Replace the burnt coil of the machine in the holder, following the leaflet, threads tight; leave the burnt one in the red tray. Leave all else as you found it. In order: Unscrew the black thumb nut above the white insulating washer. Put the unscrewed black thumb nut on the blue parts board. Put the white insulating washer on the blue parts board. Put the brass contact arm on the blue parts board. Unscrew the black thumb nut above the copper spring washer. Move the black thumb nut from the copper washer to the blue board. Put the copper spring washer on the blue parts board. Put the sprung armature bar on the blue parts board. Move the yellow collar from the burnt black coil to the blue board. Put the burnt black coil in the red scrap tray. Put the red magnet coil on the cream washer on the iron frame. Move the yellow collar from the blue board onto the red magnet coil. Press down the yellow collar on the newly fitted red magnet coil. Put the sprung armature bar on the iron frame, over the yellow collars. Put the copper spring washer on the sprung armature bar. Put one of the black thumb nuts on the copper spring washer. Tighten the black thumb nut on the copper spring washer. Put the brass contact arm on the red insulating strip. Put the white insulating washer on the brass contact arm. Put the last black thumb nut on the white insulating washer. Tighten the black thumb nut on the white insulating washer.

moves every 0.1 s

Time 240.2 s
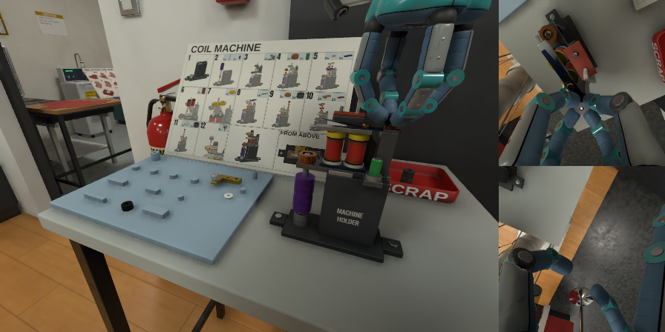C525 R587497278500600500575500434030t500479611i594500611m500522611r407500611e626440217 L537514307500600500524500597009t500511622i512500622m500488622r488500622e465462313 E522524

L500499499500555500500i487502493r511502494
L500499498500554500500i487502493r511502494
L500499498500554499500i487502493r511502494
L500499498500555499500i487502493r511502494
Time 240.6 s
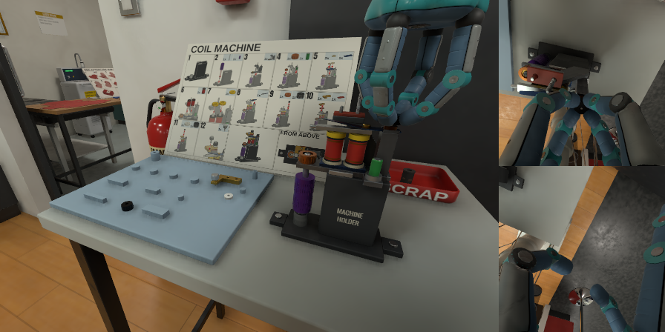C525 R587497278500600500575500434030t500479611i594500611m500522611r407500611e626440217 L537514307500600500588500548009t500511622i512500622m500488622r489500622e466464314 E522524

L500499498500555499500i487502493r511502494
L500499498500554499500t500490494i487502493r511502494
L499499498500554499500i487502493r511502494
L499499498500555500500i487502493r511502494
